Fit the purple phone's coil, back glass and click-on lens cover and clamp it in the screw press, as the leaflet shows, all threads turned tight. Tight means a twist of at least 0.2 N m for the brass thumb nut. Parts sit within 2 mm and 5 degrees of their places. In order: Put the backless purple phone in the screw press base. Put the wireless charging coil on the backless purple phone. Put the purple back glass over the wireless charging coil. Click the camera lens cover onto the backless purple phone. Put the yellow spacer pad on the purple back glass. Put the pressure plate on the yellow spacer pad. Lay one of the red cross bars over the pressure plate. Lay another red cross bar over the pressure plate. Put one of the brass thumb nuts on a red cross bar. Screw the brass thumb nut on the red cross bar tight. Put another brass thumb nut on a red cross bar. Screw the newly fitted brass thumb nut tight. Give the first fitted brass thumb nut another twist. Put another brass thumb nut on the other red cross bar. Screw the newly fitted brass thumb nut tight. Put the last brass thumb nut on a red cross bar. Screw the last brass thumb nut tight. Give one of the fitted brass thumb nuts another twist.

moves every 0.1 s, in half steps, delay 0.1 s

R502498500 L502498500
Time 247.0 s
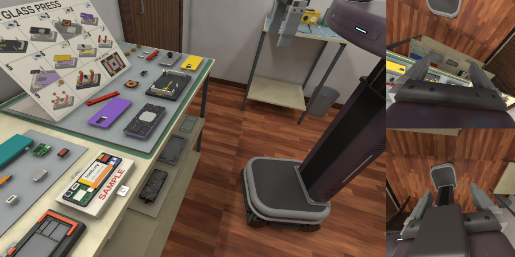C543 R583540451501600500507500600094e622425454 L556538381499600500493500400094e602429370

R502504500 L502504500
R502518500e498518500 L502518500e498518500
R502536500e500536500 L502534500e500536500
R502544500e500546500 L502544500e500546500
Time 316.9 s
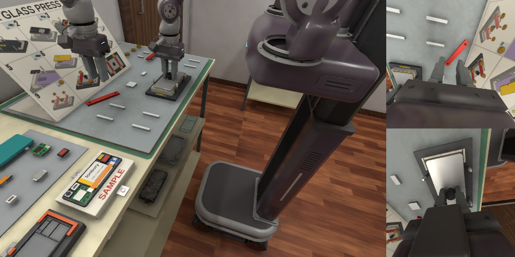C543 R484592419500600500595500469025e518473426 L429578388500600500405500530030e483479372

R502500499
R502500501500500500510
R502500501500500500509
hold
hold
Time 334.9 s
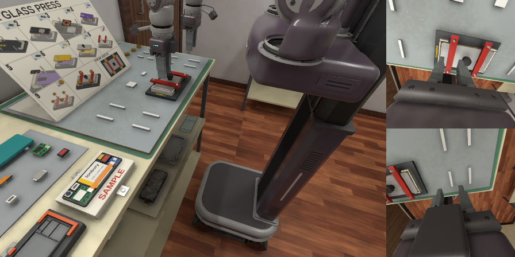C543 R503578464500600500531500595038e532457455 L479580409500600501531499595040e506461386

hold
hold
hold
B499499502
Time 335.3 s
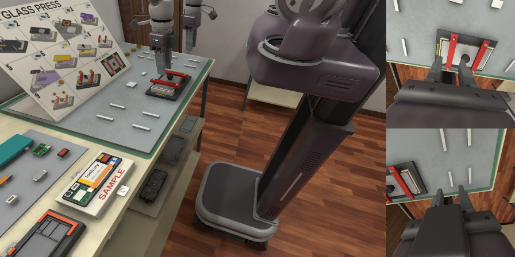C543 R503578464500600500531500595038e532457455 L478578409500600501531499595040e507461386

B498497507
B496494515
L502496499 B494490523
B492487530
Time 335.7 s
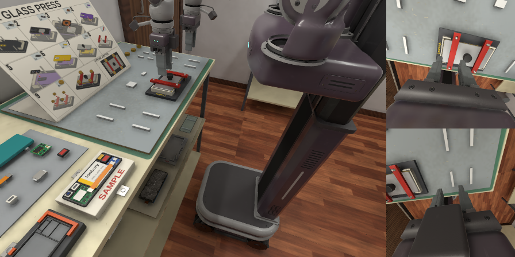C543 R503578462500600500527500596038e532457455 L480578406501600501527499596040e509460385

B490484537
B488481543
B486478550
B485476555
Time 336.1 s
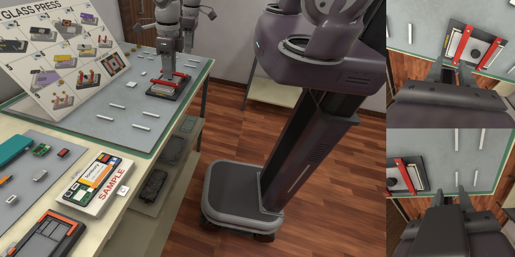C543 R501578458500600500514500599038e531457454 L485578400500600501515499599040e517460382

B484473562
B483471567
B482468572
B481467575
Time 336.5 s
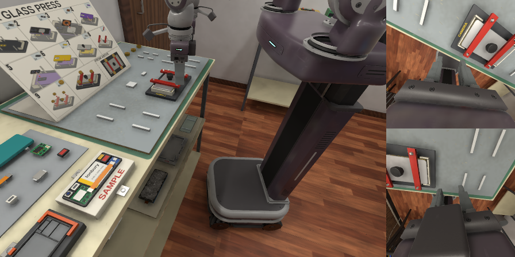C543 R500578451500600500495500600038e530457453 L496578391500600501495499600040e530460379

B480466578
B479464581
B479463582
B479462585
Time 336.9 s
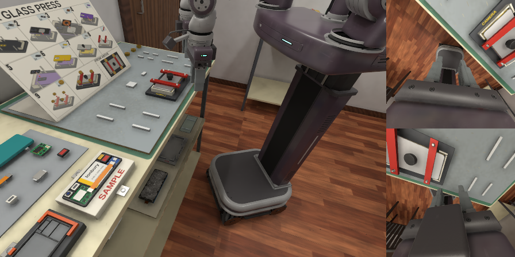C543 R500578442500600500471500596038e529457451 L510578383500600501472499596040e546460380

B479462586
B479462586
B479463584
B479463583
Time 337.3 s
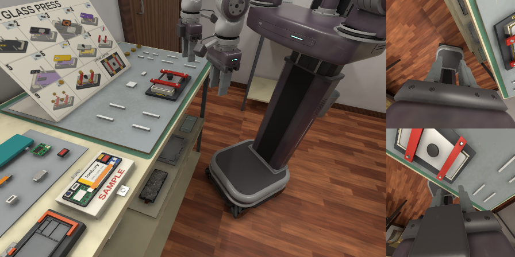C543 R502578433500600500448500585038e528457449 L527578378500600501448499586040e563460385

B480464581
B480465579
B481467576
B482469571
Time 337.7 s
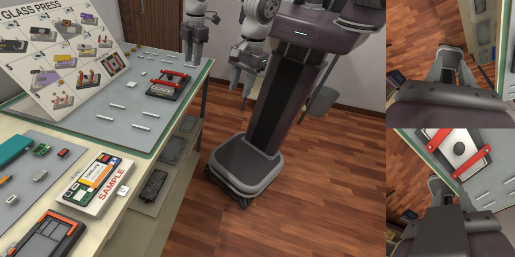C543 R506578426500600500431500573038e527457447 L542578378500600501431499573040e574460390

B483471567
B484473563
B485475557
B486478550
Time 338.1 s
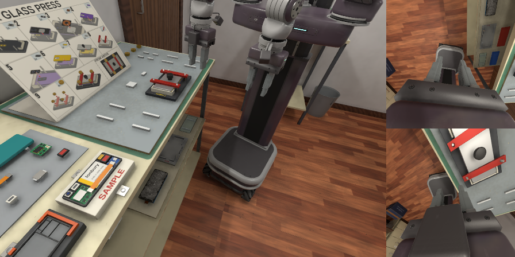C543 R510578421500600500418500558038e527457445 L555578380499600501419499558040e584461399

B488480545
B490484538
B492487530
B493490524
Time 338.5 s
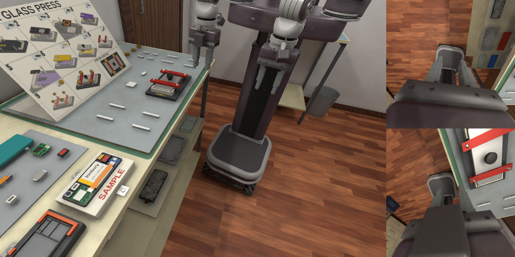C543 R514578418500600500411500546038e528457444 L564578384499600500411499546040e591461407

B496493516
B498497508
hold
hold
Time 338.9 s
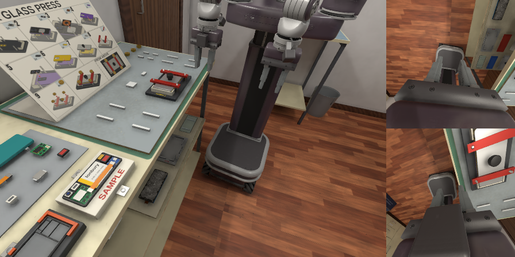C543 R515578417500600500410500543038e528457444 L566578384499600500410499544040e592460409

hold
hold
hold
E492500
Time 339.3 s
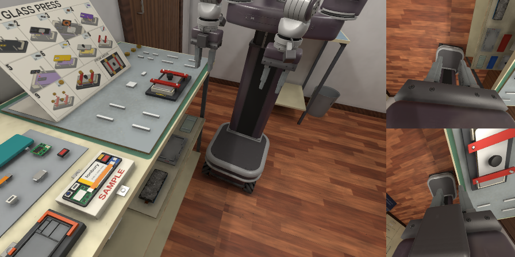C543 R515578417500600500410500544038e528457444 L566578384499600501410499544040e592460409

E469500
E436499
E403499
E381499
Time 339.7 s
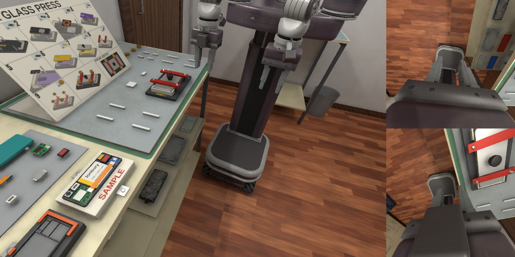C543 R515578417500600500410500544038e528457444 L566578384499600501410499544040e592460409

E376499
E390499
E420499
hold
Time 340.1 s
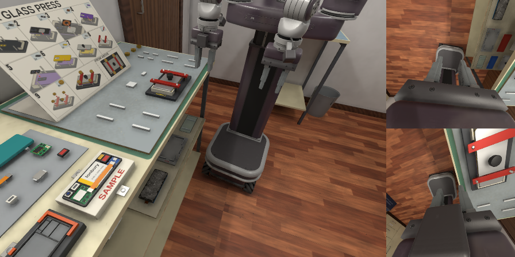C543 R515578417500600500410500544038e528457444 L566578384499600500410499544040e592460409

hold
hold
hold
hold
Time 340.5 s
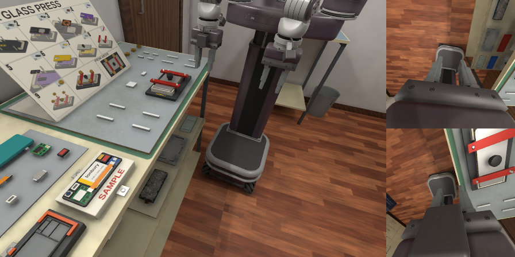C543 R515578417500600500410500544038e528457444 L566578384499600500410499544040e592460409

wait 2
R491498512
R478500524
R457500544500498500500
R438500562500496500500
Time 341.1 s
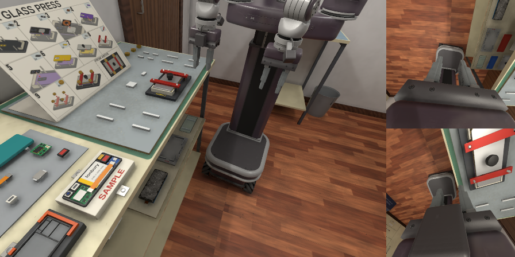C543 R512578420500600499410501543038e524457447 L566578384499600501410499544040e592460409

R420500579501494503500
R410502589501494503500
R406502594
R406502594502496501500
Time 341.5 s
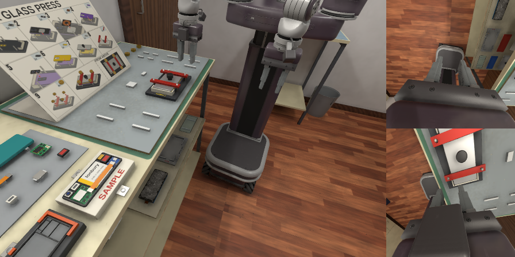C543 R494579436501600499408501540038e512457457 L566578384499600501410499544040e592460409

R406500594503494503500
R405500596503494503500
R405500596501494503500
R407500597501494503500
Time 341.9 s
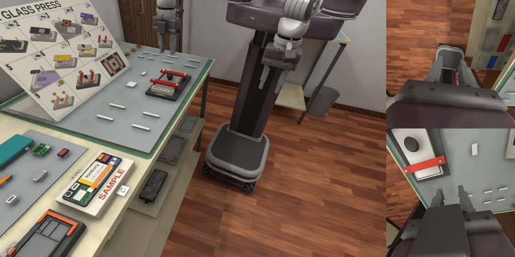C543 R477580453501600499407501537038e503458467 L566578384499600500410499544040e592460409

R406500594503496503500
R406500594504496501500
R405500596504494501500
R407500595503494503500
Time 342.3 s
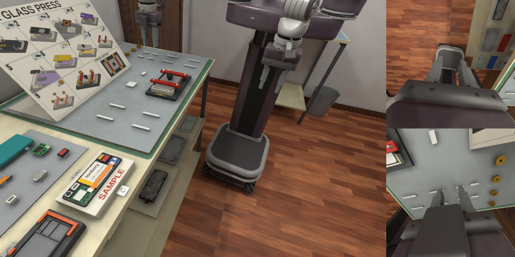C543 R456580473501600499406501533038e493463480 L566578384499600500410499544040e592460409

R407498595501496503500
R409500591501496503500
R420504580503496503500
R434510566503496503500
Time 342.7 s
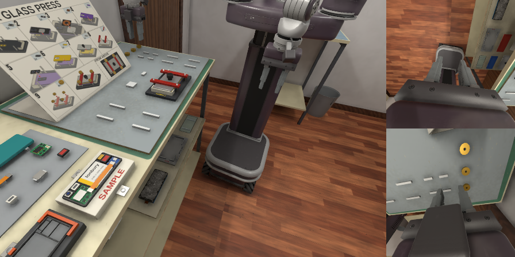C543 R434581494501600499404501529038e482475494 L566578384499600500410499544040e592460409

R454518547502496501500
R474526529
R488528515
R498526506
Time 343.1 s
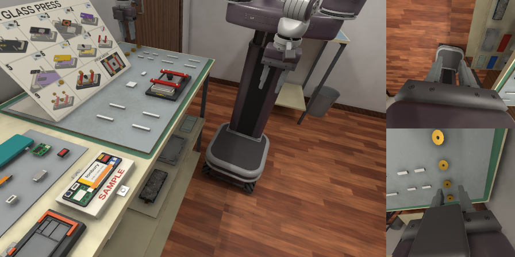C543 R425586503501600500404501527038e478484498 L566578384499600500410499544040e593460409

R502520501
R502512501
hold
hold
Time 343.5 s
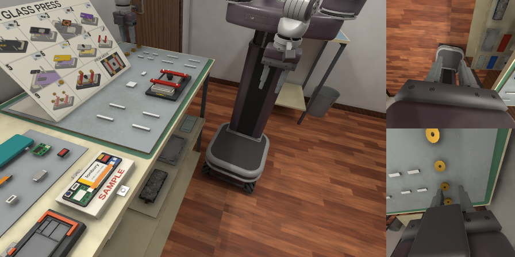C543 R425590503501600500404501527038e477486498 L566578384499600500410499544040e592460409

hold
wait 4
R506502500
R511508498499500502500
R516518498
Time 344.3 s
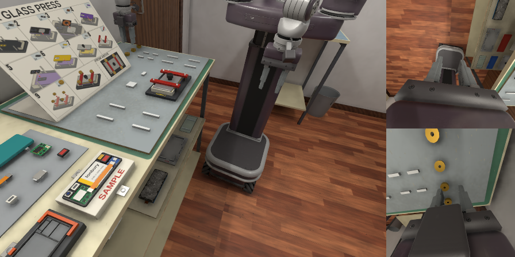C543 R426591503500600500404500527038e477486498 L566578384500600500410499544040e592460409

R522524498
R520530499
R513532499
R509530499
